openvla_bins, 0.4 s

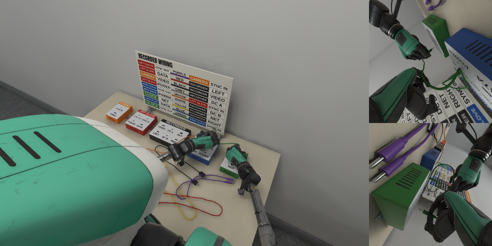R 264 127 1040, 47 -42 78, -87 -38 32, 0, tips 17 36 106, 19 54 108, 7 45 63, -10 43 56, -22 42 51. L 128 49 1050, 36 -61 71, -93 -26 25, 10, tips 17 -29 107, 18 -65 108, 6 -44 74, -10 -40 66, -21 -39 60. Base. Camera 917, -1 -71 -70

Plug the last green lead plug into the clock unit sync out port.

128 134 134 128 128 128 0 128 128 128 128 128 128 128 128 128 128 128 128 128 128 128 128 128 128 128 128 128 28 128 128 128 128 128 128 128 128 128 128 128 128 128 128 128 128 128 128
